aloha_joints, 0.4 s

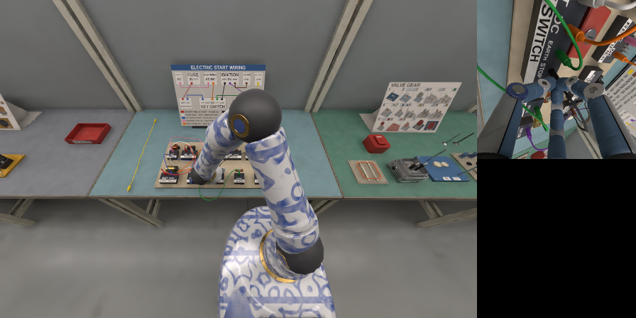R joints -30 34 24 128 -89 39 140, 410 256 77, 51 -9 -86, 84 -16 51, 0, tips 0 -9 147, 6 4 145, -6 5 144. Torso joints 576. Base. Head 0 55. Camera 12 151 769, 57 0 -82, 0 -100 0
[-0.523, 0.600, 0.424, 2.230, -1.550, 0.686, 2.450, 0.00, 0.000, -0.009, 0.147, 0.006, 0.004, 0.145, -0.006, 0.005, 0.144, 0.576, 0.000, 0.000, 0.000, 0.000, 0.960]

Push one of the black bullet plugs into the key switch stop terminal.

[-0.524, 0.600, 0.424, 2.230, -1.550, 0.686, 2.451, 0.00, 0.000, -0.009, 0.146, -0.005, 0.000, 0.138, 0.008, 0.001, 0.135, 0.576, 0.000, 0.000, 0.000, 0.000, 0.960]
